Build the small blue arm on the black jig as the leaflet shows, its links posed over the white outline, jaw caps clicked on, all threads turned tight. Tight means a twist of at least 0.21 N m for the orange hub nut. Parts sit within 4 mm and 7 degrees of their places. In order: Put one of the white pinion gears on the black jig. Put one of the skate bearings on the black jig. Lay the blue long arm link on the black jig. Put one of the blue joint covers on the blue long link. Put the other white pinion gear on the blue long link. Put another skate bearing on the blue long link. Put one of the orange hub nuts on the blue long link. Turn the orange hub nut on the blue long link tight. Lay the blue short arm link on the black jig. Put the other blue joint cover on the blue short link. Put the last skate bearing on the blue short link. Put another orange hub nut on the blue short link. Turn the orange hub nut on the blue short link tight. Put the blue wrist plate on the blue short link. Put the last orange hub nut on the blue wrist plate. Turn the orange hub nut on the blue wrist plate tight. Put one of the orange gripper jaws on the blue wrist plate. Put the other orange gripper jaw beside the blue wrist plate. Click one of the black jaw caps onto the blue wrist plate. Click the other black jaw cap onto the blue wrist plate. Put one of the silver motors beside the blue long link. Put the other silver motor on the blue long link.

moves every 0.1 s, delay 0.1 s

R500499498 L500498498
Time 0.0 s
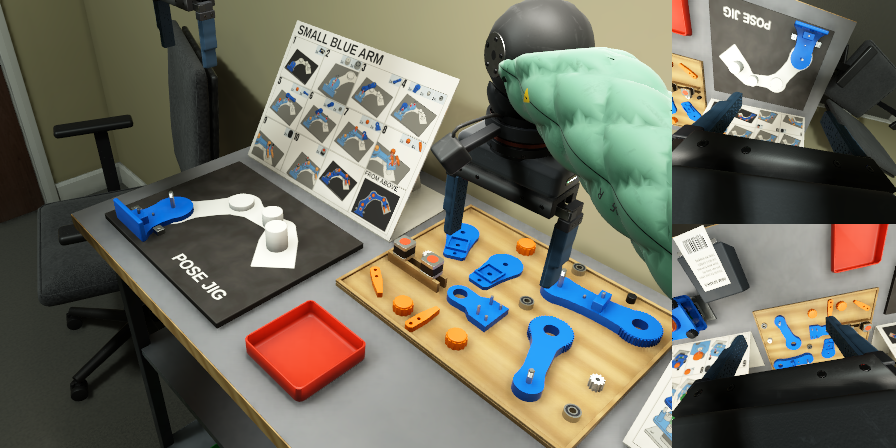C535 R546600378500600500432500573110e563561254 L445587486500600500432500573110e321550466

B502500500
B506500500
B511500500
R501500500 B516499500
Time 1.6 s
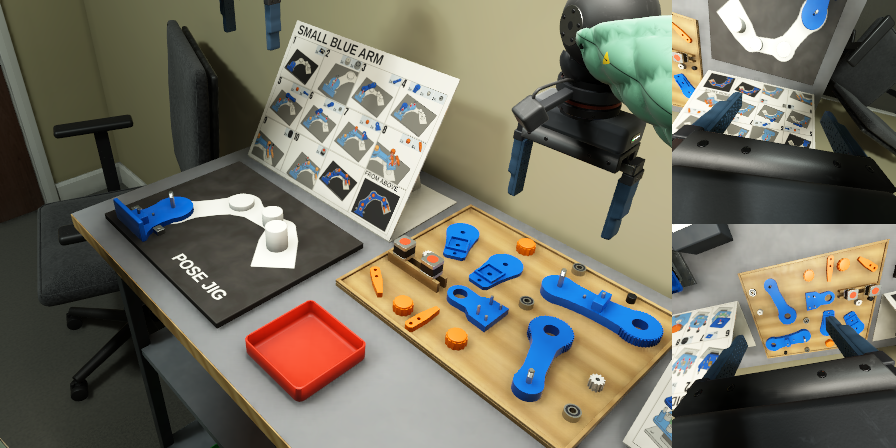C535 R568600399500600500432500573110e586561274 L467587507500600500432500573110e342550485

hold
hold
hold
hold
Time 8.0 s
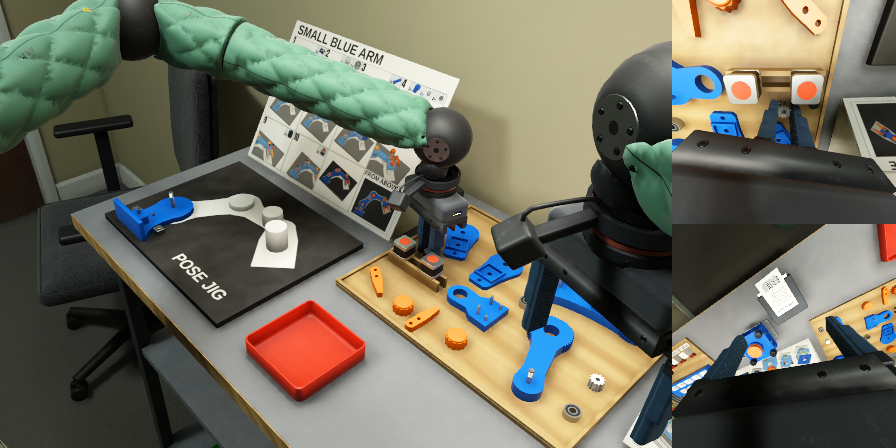C535 R551593332500600500458500591110e574568212 L542659454500600500453500588017e422571482

L485463503500499500500e491484501
L474461505500498500500e479484505
L460468508499497500500e467488509
L448478511499497501500e458492511
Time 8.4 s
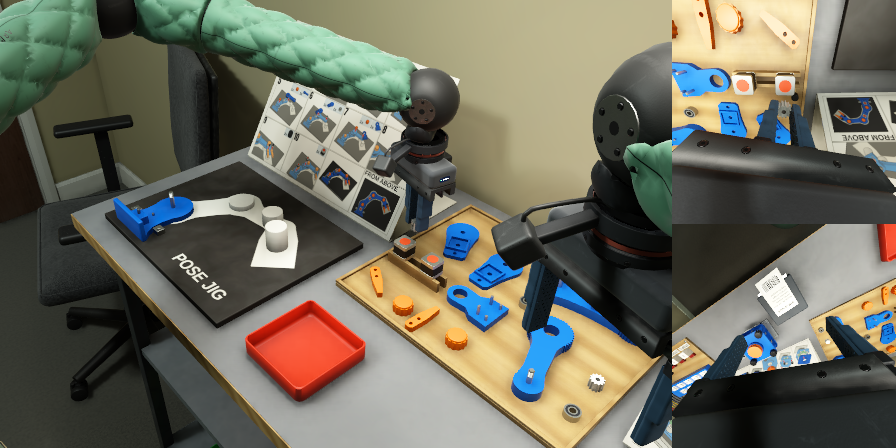C535 R551593332500600500458500591110e574568212 L534643456501600500452500587017e414563484

L441488513500497501500e450497512
L439496513500497500500e448502511
L440498513500497500500e446504509
L438499513499496501500e446505506
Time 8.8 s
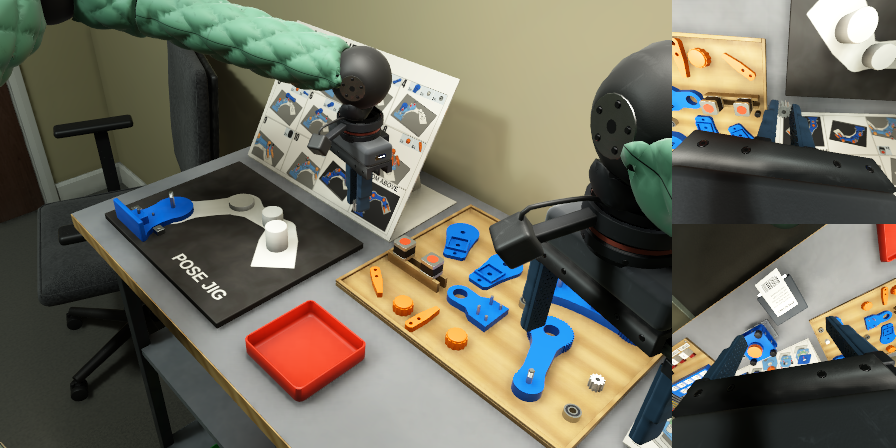C535 R551593332500600500458500591110e574568212 L512639460501600500448500585017e390560490

L438500512499496501500
L437499513500497501500
L438499513500497501500e444508498
L438500513500496501500
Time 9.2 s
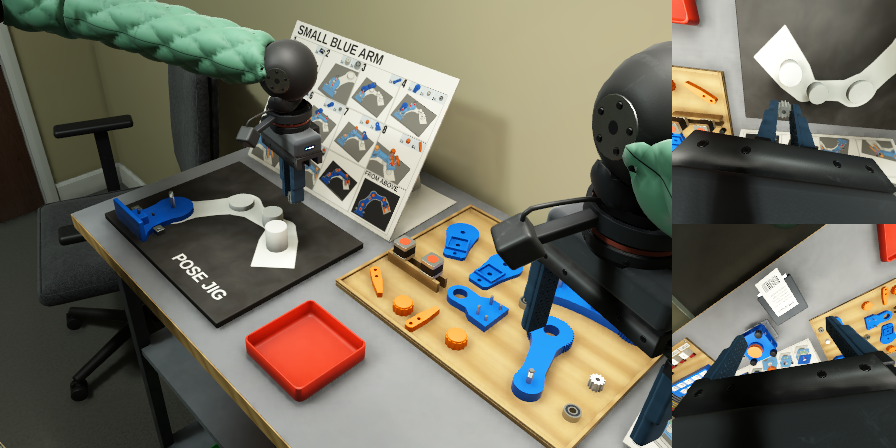C535 R551593332500600500458500591110e574568211 L485639466501600500444500583017e363562491

L438500513500496500500
L438500514500497500500
L440499513500497501500e443515486
L440499513500497501500e443513482
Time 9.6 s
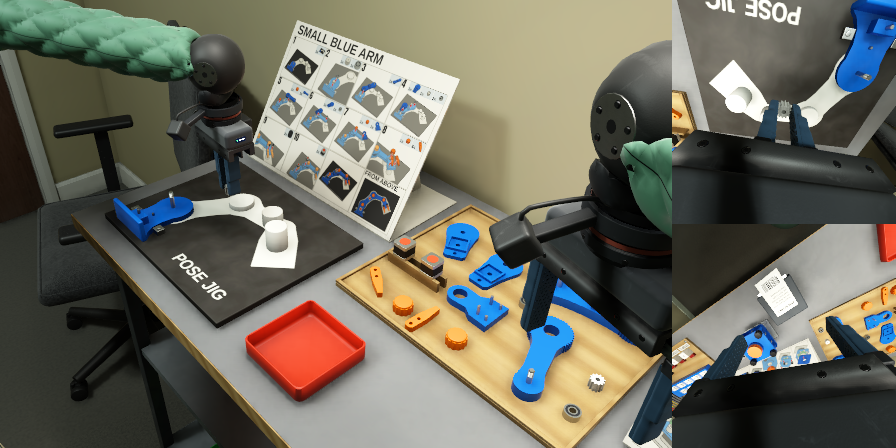C535 R551593332500600500458500591110e574568211 L455639473501600500439501579017e333568487

L442499512500497501500
L444500511500497501500
L454502509500497500500
L464506507500498501500
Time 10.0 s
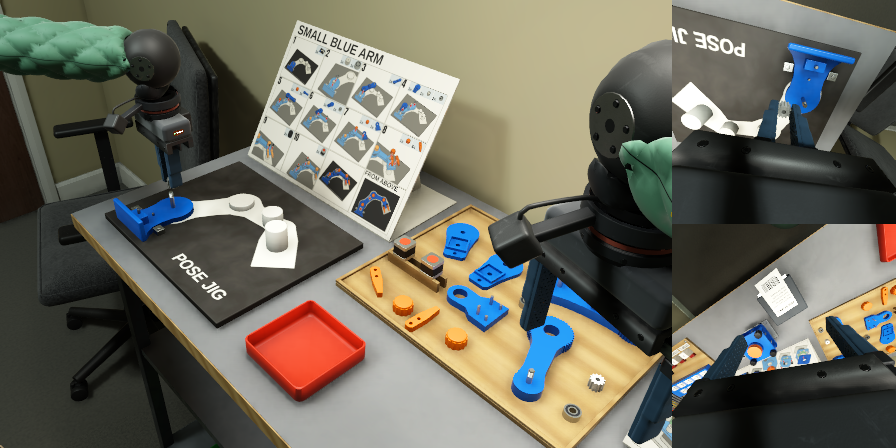C535 R551593332500600500458500591110e574568212 L430640478501600500435500576017e306577477

L475513505500498501500
L485518502
L493518500
L498515499
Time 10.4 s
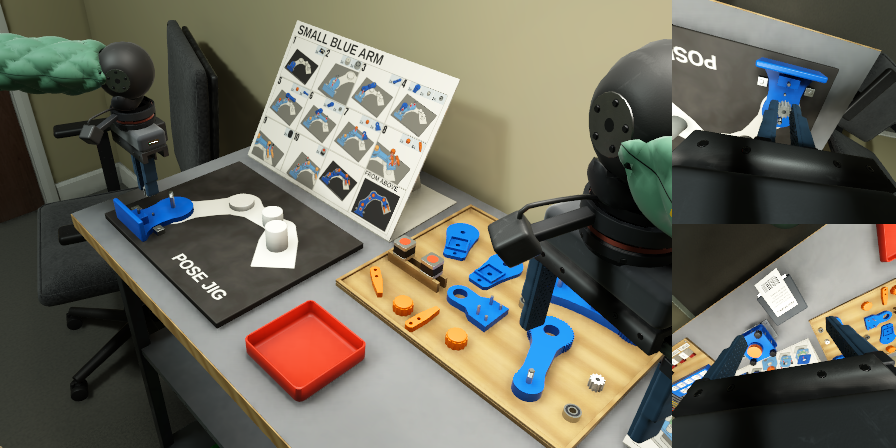C535 R551593332500600500458500591110e574568212 L421647480500600500433500575017e295583471

L499509499
L499503499
hold
hold
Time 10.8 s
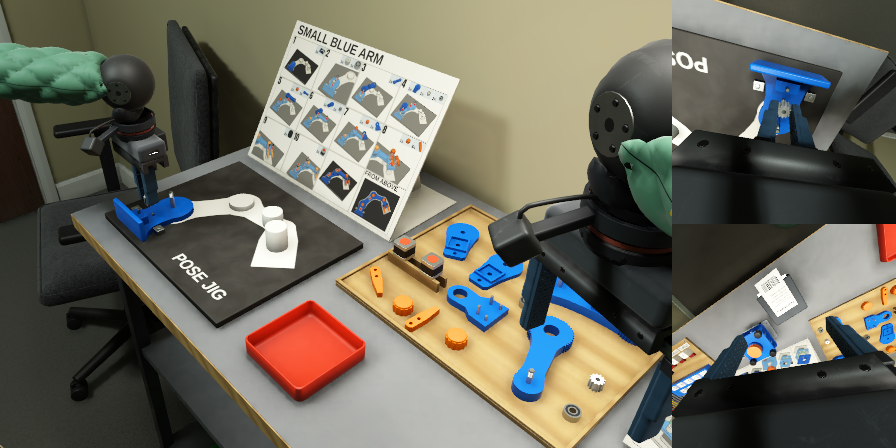C535 R551593332500600500458500591110e574568212 L420651480500600500433500575017e295584471

hold
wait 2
L501499498
L502498498
L501498498
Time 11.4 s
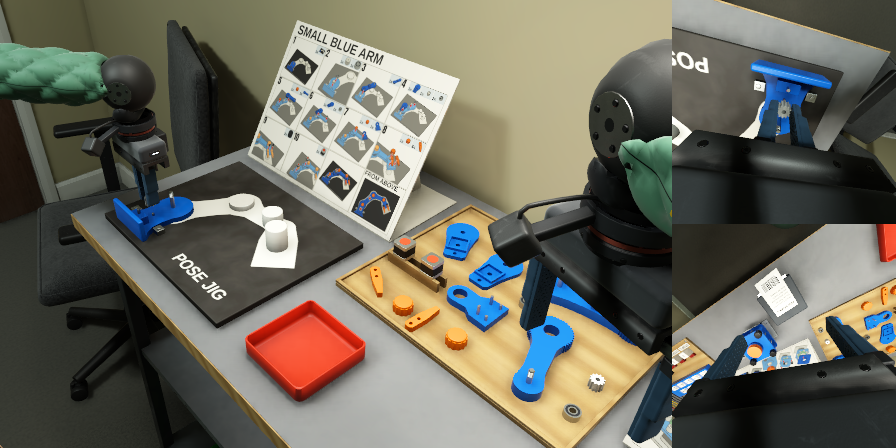C535 R551593332500600500458500591110e574568212 L421651480500600500433500575017e295584471

hold
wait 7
L499499500
L499500500
L499501500
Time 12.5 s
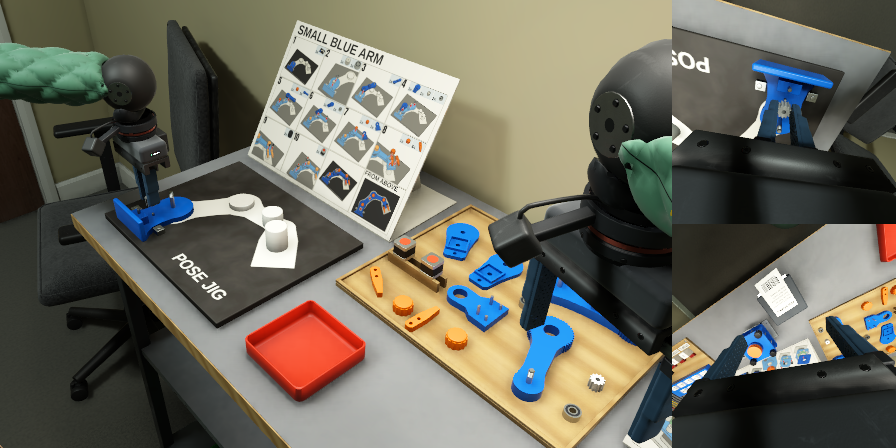C535 R551593332500600500458500591110e574568212 L421651480500600500433500575017e295584471

L499501500501501500500
L499502500
L500503499
L500504499
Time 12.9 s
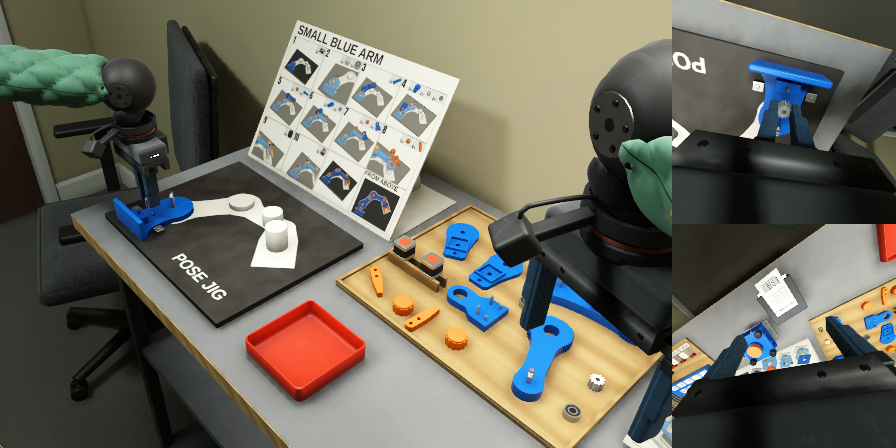C535 R551593332500600500458500591110e574568212 L420652481500600500434500575017e295584471

L500504499
L499504499
L499504499
L499504499
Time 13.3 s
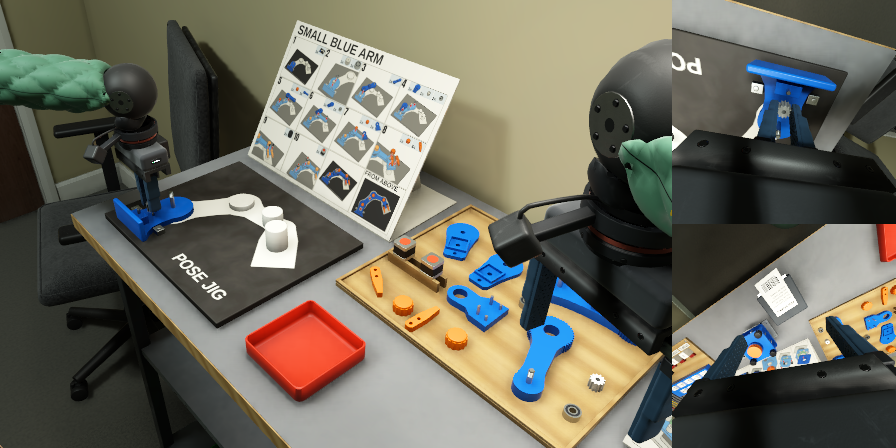C535 R551593332500600500458500591110e574568212 L421654481500600501434500575017e295584471

L500504499
L500504499
L500503499
L500501499
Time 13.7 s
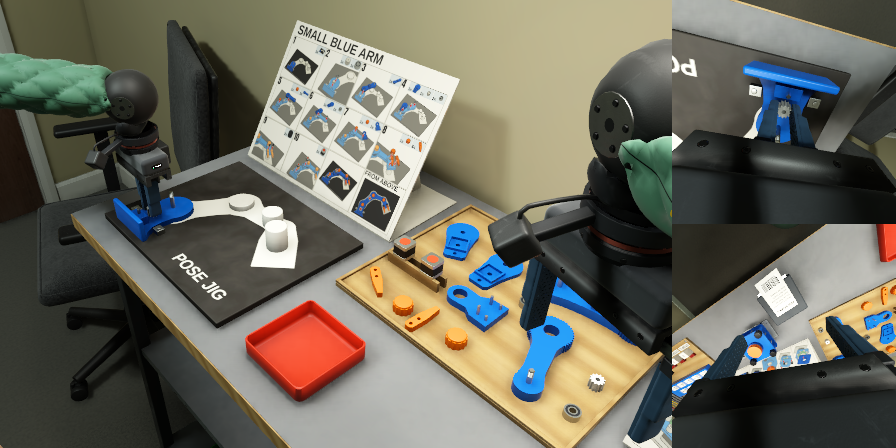C535 R551593332500600500458500591110e574568212 L421657481500600500434499575017e296585472

hold
hold
L499500499500500500510
L499498499500500500509
L499495499
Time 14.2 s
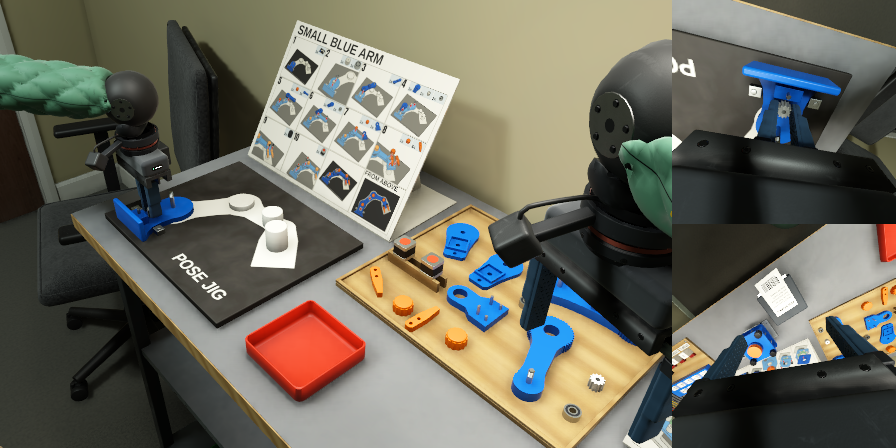C535 R551593332500600500458500591110e574568212 L421657481500600501434500575017e296585472

L500489499
L503479497
L508472496500500500510e510489506
L520475492500501500500
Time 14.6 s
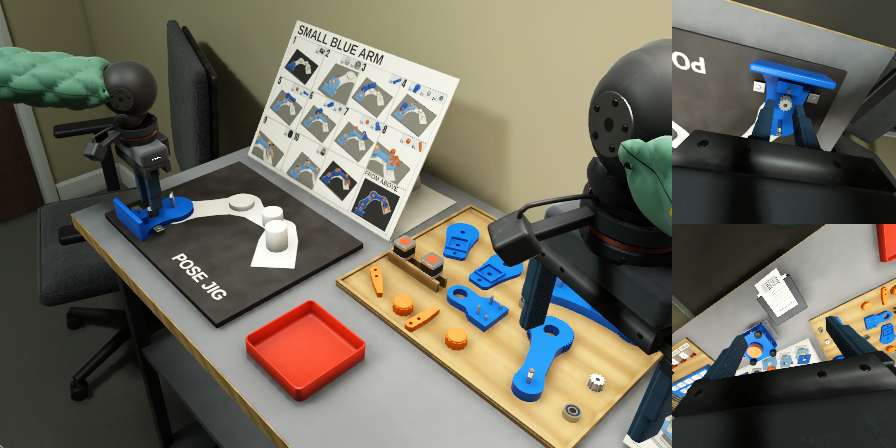C535 R551593332500600500458500591110e574568212 L422651480500600500434500575026e296584471

L534482487
L547491483500501500500
L556497480500502500500e564477529
L561498478500502500500e572476528
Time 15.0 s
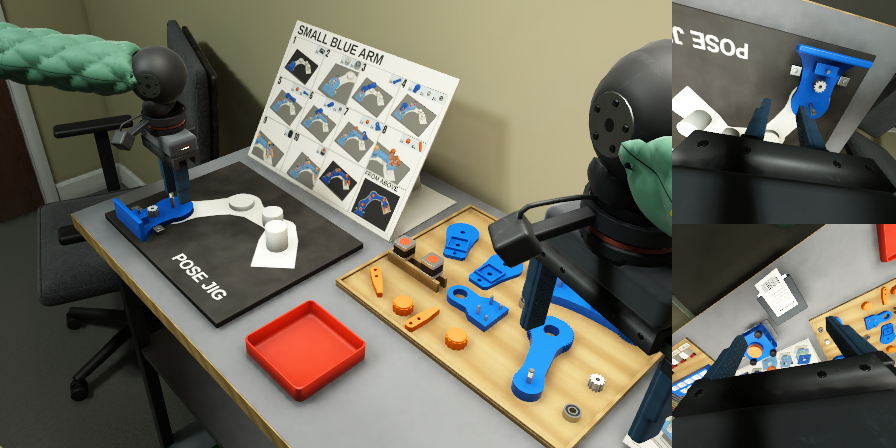C535 R551593332500600500458500591110e574568212 L438645475500600500435500576036e309577479

L561498478500502500500e573480524
L560498478500502499500e574483518
L560498478500502499500e574485514
L560498478500502499500e575489510
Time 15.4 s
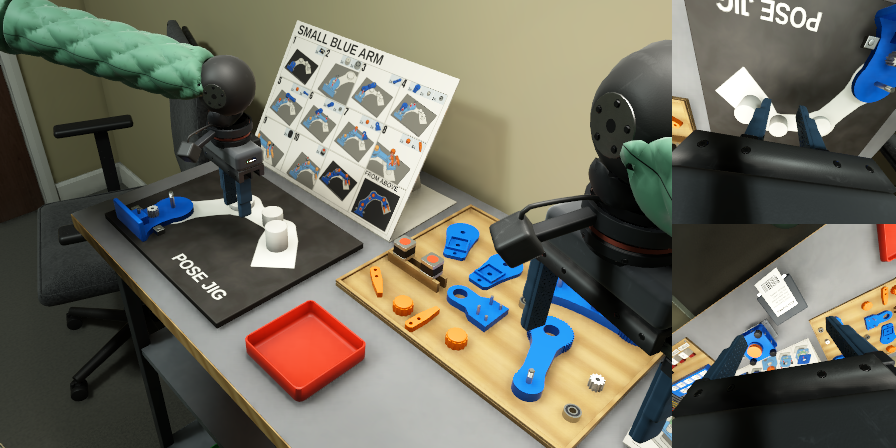C535 R551593332500600500458500591110e574568212 L465645465500600500438499578036e340568489

L561498478500502499500e573492507
L559499479500502499500e572493502
L559499479500502499500e572495498
L560498479500502499500e571498495
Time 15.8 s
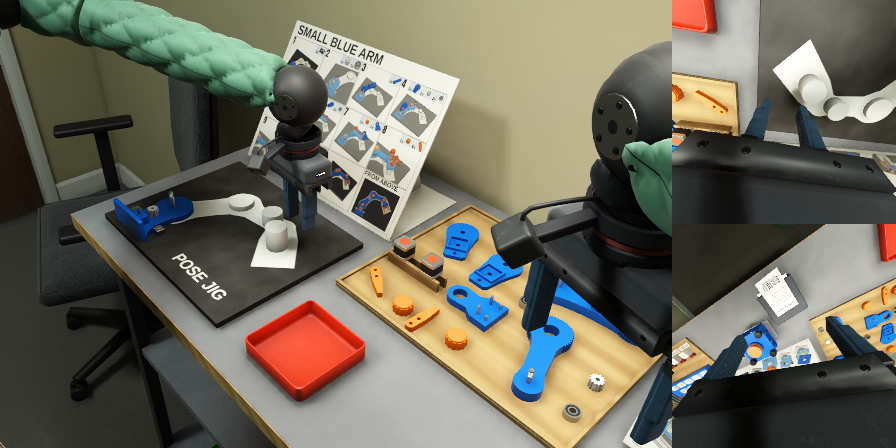C535 R551593332500600500458500591110e574568212 L492645456500600500440500580036e370563492

L559498480500502499500e568501492
L558498480500502499500e568502488
L559499479500502499500e567504485
L558499480500502499500e563507483
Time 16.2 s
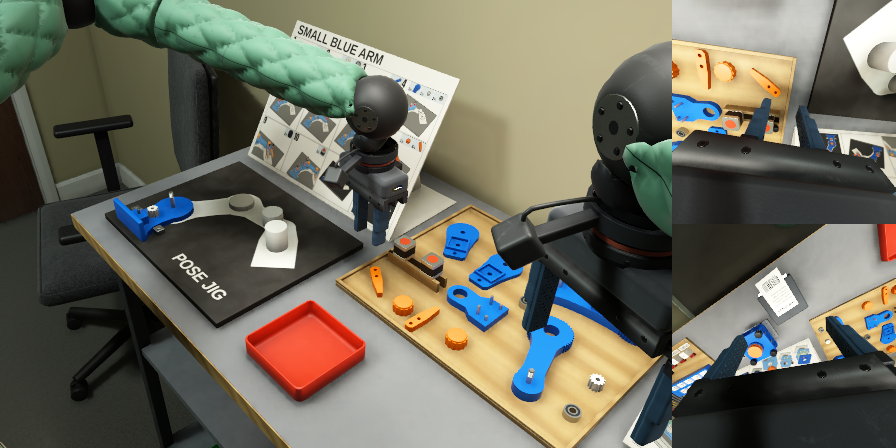C535 R552593332500600500458500591110e574568211 L520645446500600500442500582036e400561488

L558498480500502499500e562507480
L559498480500502499500e563508476
L559499481500502499500e562510473
L557499481501502499500e558511471
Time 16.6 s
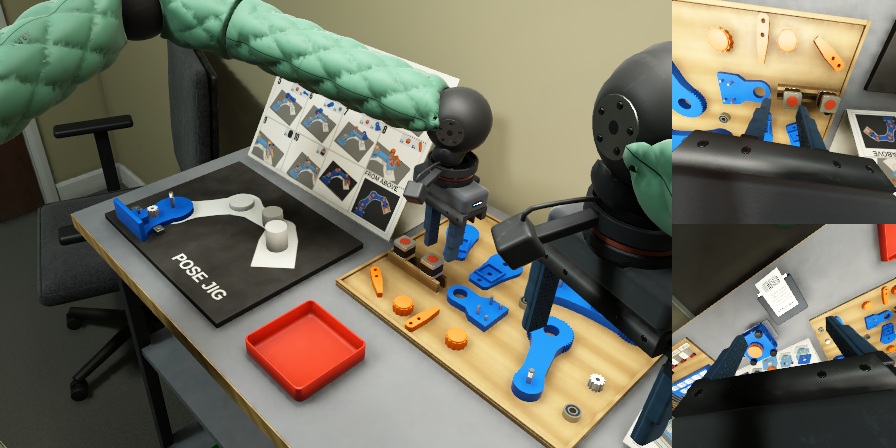C535 R552593332500600500458500591110e574568212 L547645437500600500445500584036e426562479

L555498481501502499500e557511468
L549499484500502499500e551513469
L540503487
L527511492500501499500
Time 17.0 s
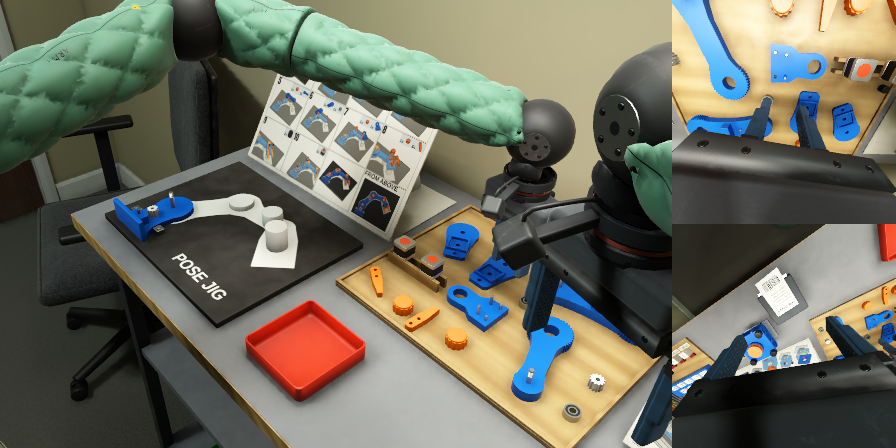C535 R552593332500600500458500591110e574568212 L570646429500600500447500585036e449565467

L517517496
L507518499
L501517500
L499511501
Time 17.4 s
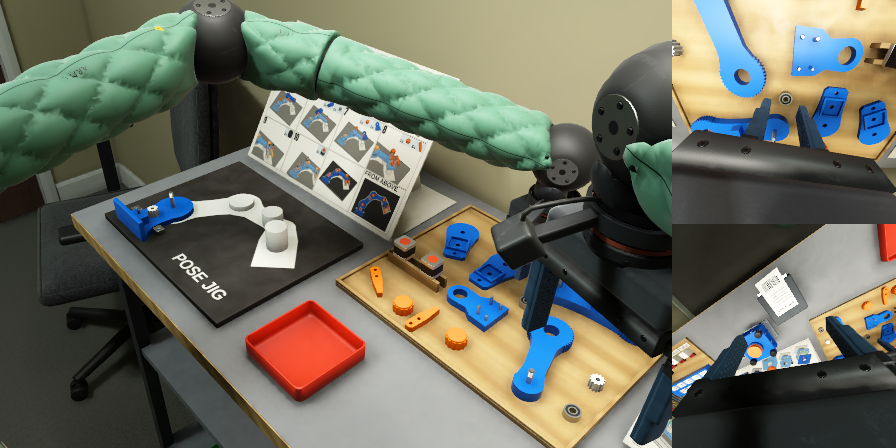C535 R551593332500600500458500591110e574568212 L577653426500600500448500585036e457571461

L499505500e508505494
Le508504494
hold
hold
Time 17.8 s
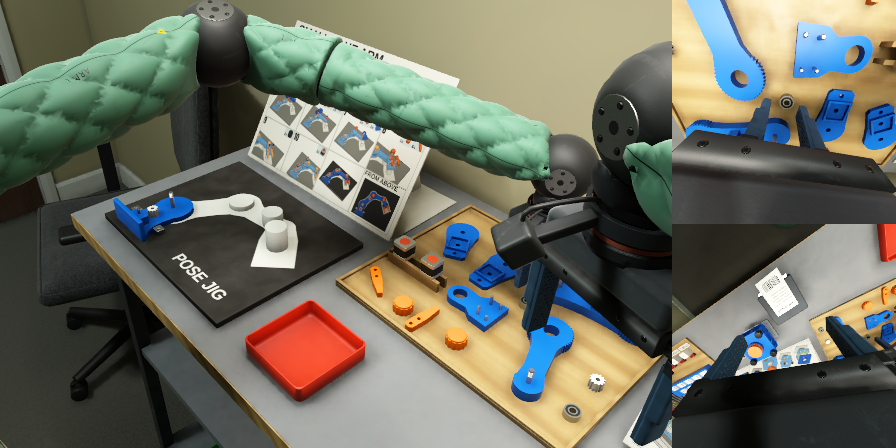C535 R551593331500600500458500591110e574568212 L577656426500600500448500585036e458572461

L498498501
hold
hold
hold
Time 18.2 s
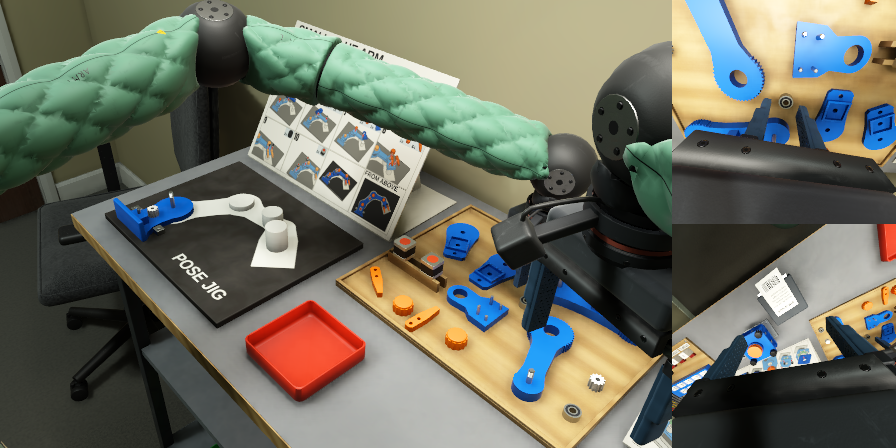C535 R551593332500600500458500591110e574568212 L577656426500600500448500585036e457572461

hold
L498498500
L497499501
hold
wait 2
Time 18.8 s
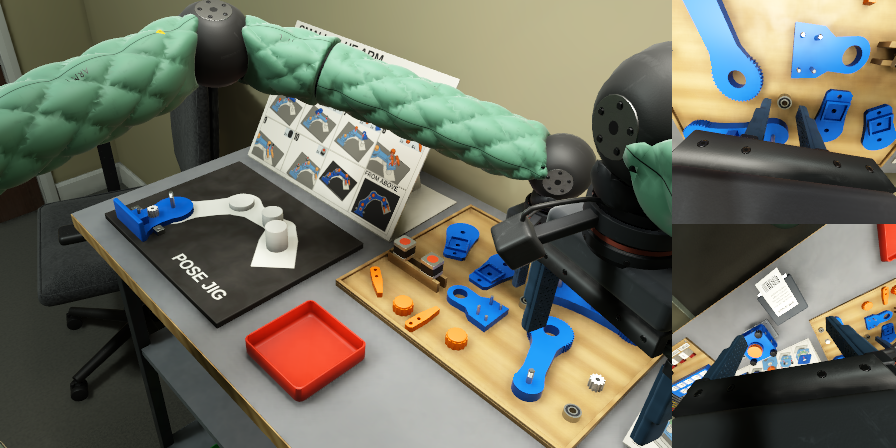C535 R551593332500600500458500591110e574568212 L577656427500600500448500585036e457572461

L498502500
L497506501501501500500
L497510502
L498511501
L498509500
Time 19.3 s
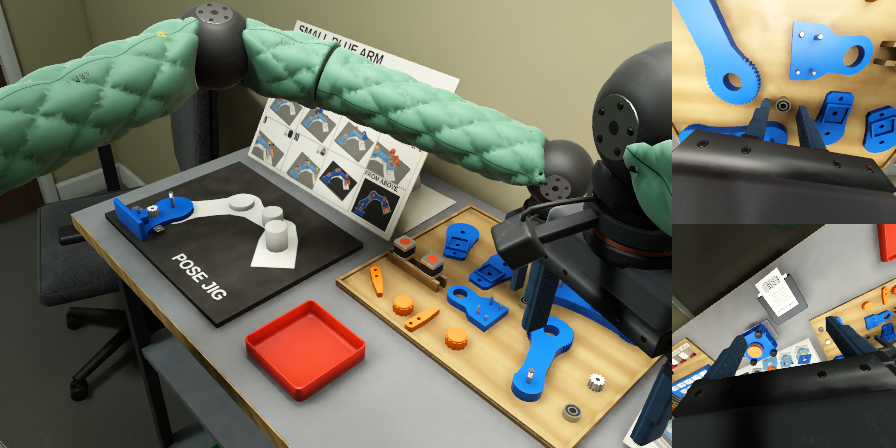C535 R551593332500600500458500591110e574568212 L576659427500600501449499586036e457574461

L499504500
L499501500
hold
L498498500500500500464
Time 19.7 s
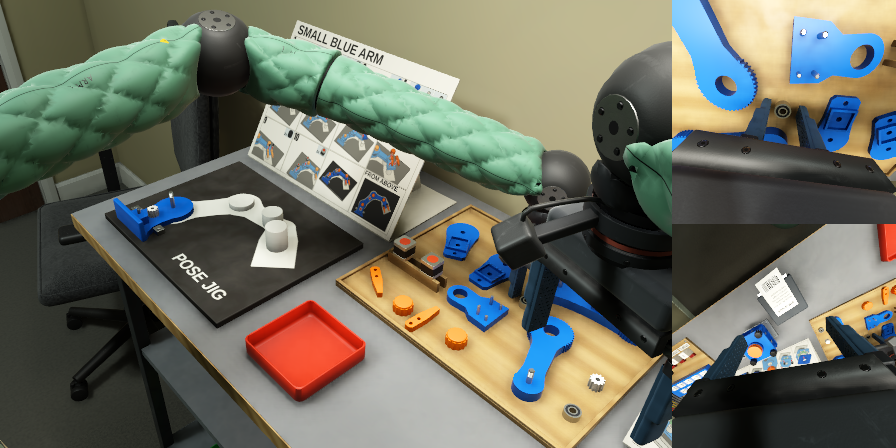C535 R551593332500600500458500591110e574568212 L576662427500600501449499586036e457576461

hold
hold
hold
hold
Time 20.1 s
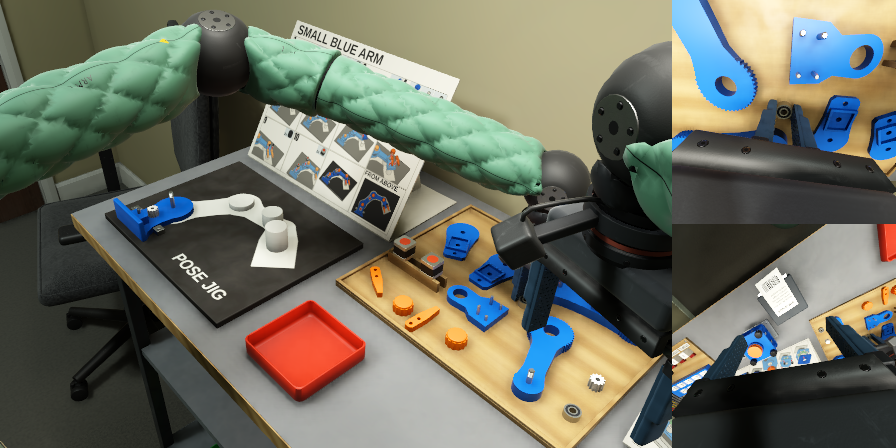C535 R551593332500600500458500591110e574568212 L576662427500600501449499586021e457576461

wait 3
L499495500
L497489501
L490477503e496492502
L481467507e487485508
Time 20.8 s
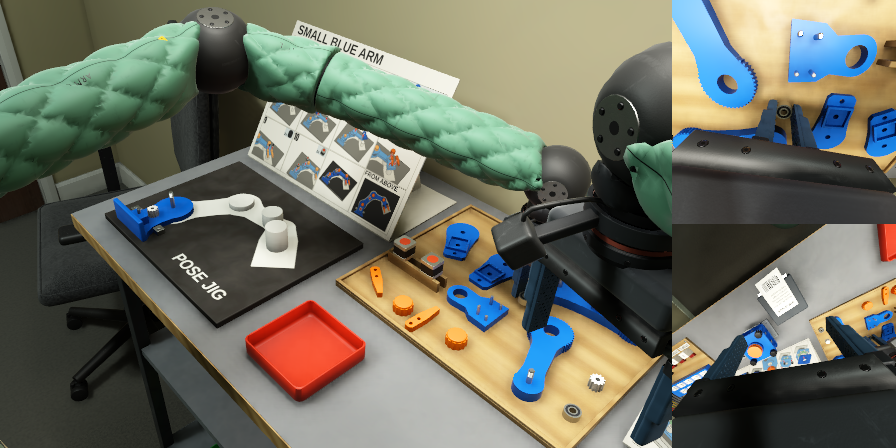C535 R552593332500600500458500591110e574568212 L575659428500600501449499586021e457575462

L467463512e475482516
L453465518e465482522
L444474522e456487526
L440485524e453494526
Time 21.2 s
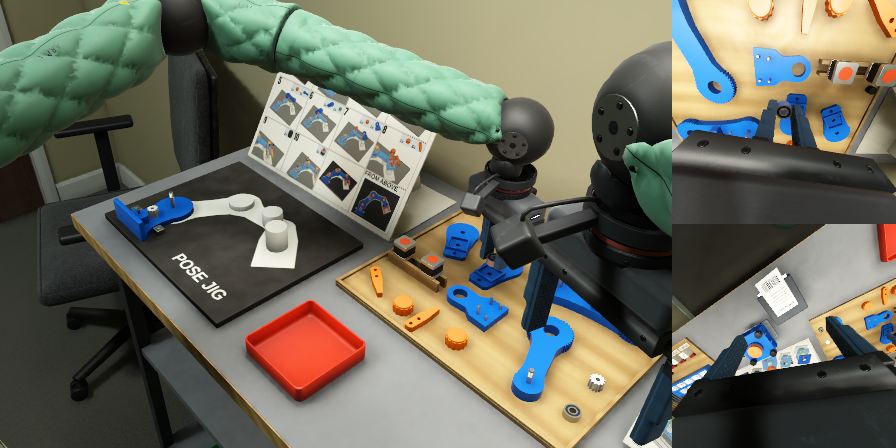C535 R551593332500600500458500591110e574568212 L560644434501600501449499586021e443564470

L439493524e450498525
L438498524e448500523
L437500525e446502521
L438499524e446503518
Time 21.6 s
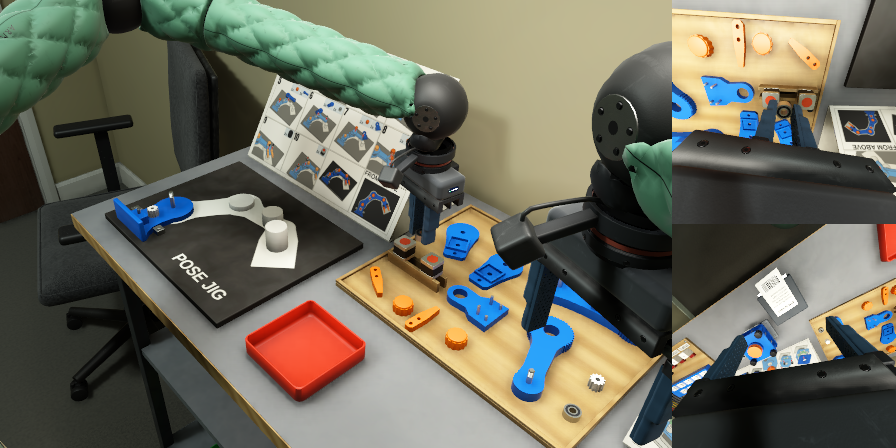C535 R551593332500600500458500591110e574568212 L533642445501600501449500586021e418560482

L438499524e444505516
L438500525e443506513
L439500525e442507510
L437500525e440507507
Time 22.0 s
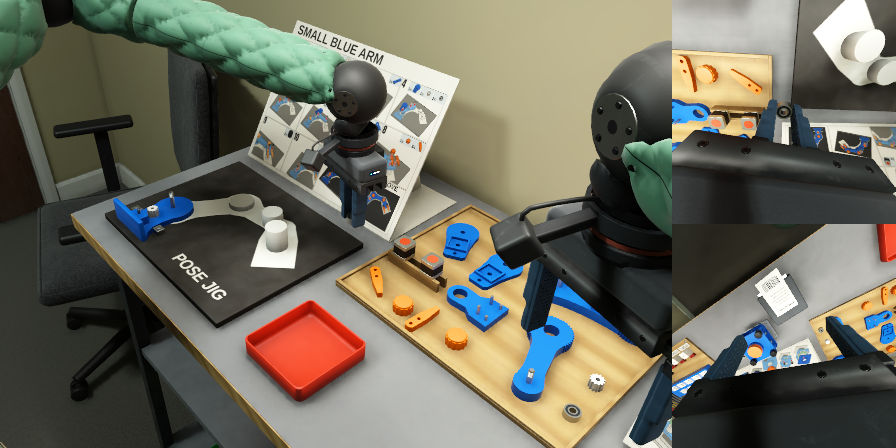C535 R551593332500600500458500591110e574568211 L507642456501600501449500586021e391561490

L437499524e439508504
L438499524e438510501
L439499524e440510497
L439499525e438512494
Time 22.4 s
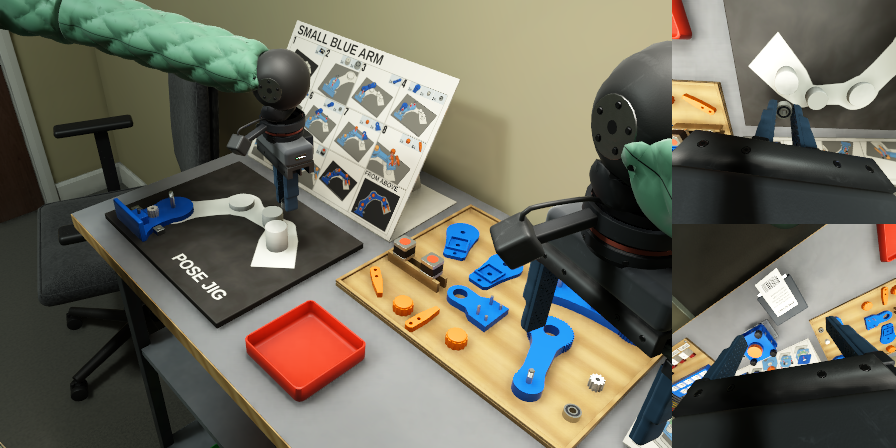C535 R551593332500600500458500591110e574568211 L479642466501600501449500586021e361564491

L439500524e439515491
L439500524e440514487
L441499524e442514484
L442499523e445517482
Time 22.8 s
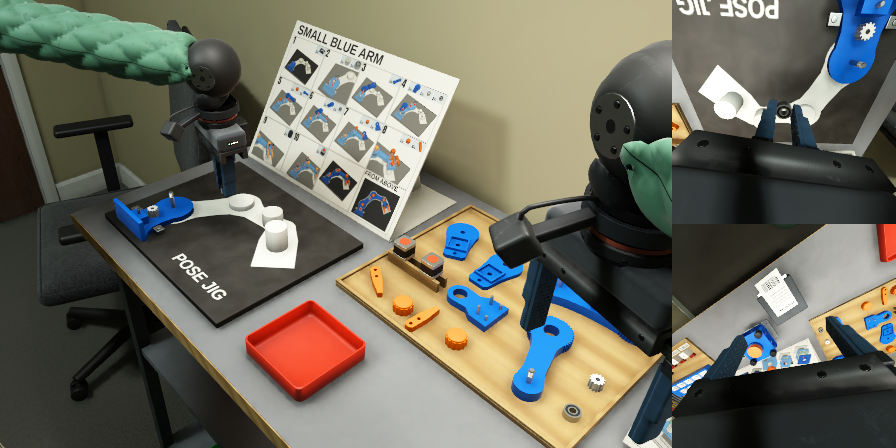C535 R551593332500600500458500591110e574568211 L453642477501600501449500586021e331569487

L449498519e455517483
L457500516500499501500e463513484
L470504512
L482506507
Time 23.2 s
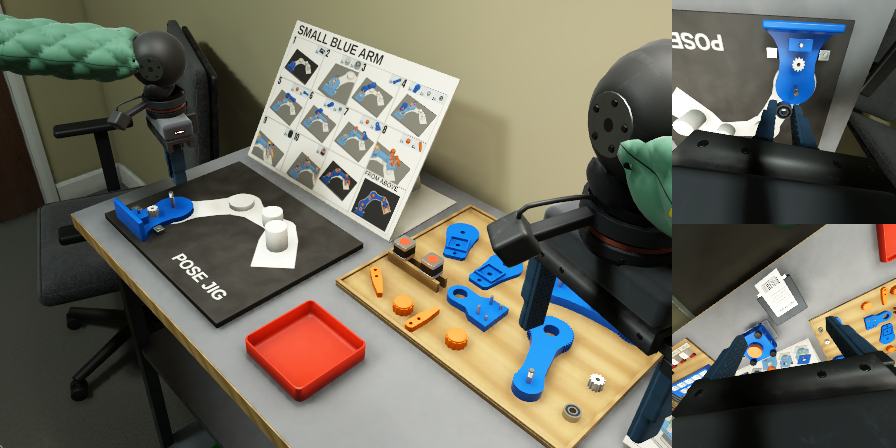C535 R551593332500600500458500591110e574568212 L432643486500600500448500585021e307577478

L490508503
L496510500
L499507499
L500503499
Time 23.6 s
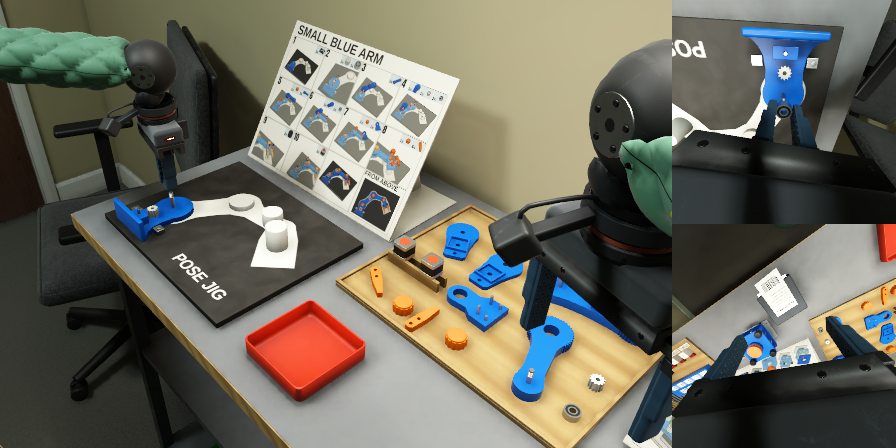C535 R551593332500600500458500591110e574568212 L428647487500600500448500585021e303580476

hold
hold
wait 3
L501498499
hold
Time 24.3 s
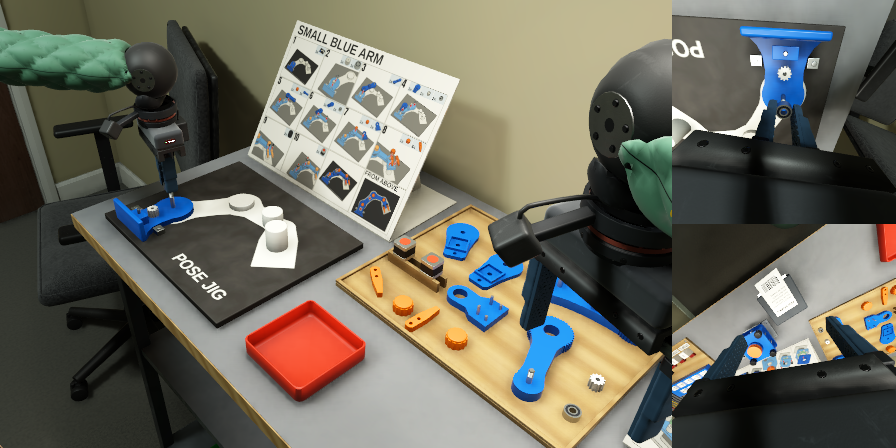C535 R551593332500600500458500591110e574568212 L428648487500600500448500585021e303580476

L500499498
hold
hold
hold
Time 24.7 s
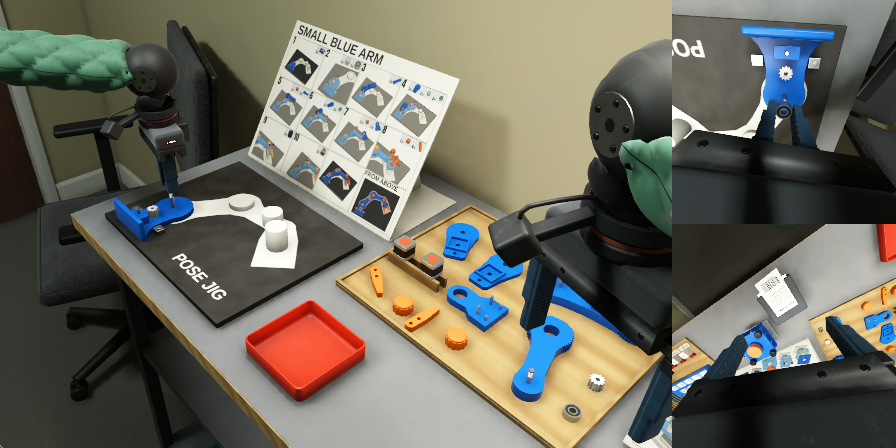C535 R551593332500600500458500591110e574568212 L428648487500600500448500585021e303580476

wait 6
L499499499500500499500
L499501499
L498502499
L499503499
L500503499
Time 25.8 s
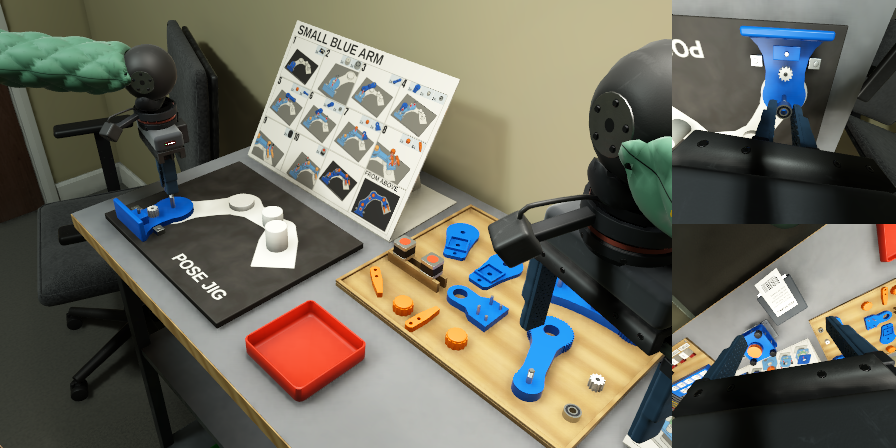C535 R551593332500600500458500591110e574568212 L428649487501600500448500585021e302580475

L500503499
L499503499
L499504499
L500504499
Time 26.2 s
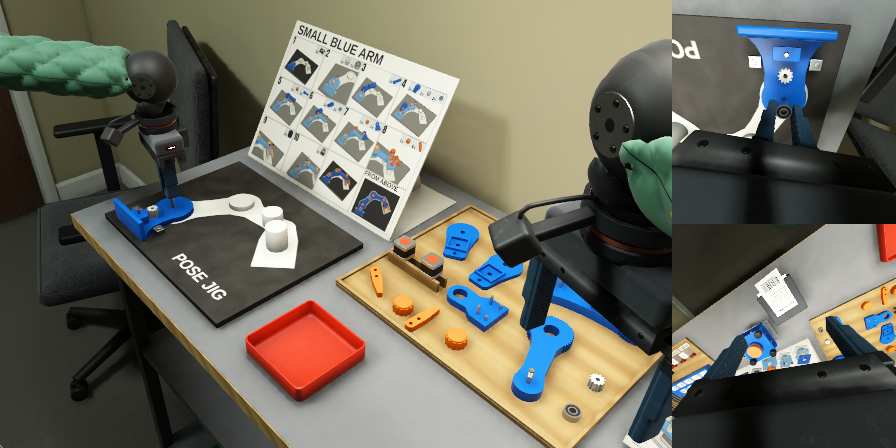C535 R551593332500600500458500591110e574568212 L428651487500600500448500585021e303581476

L500503499
L500503499
L500504499
L499504499
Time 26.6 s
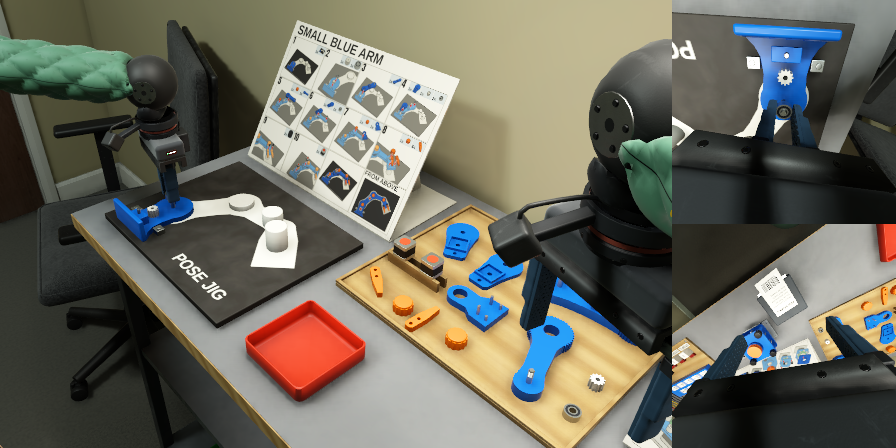C535 R551593332500600500458500591110e574568212 L428653487501600500448500585021e303581476

L499503499
L500503499
L500504499
L500504499
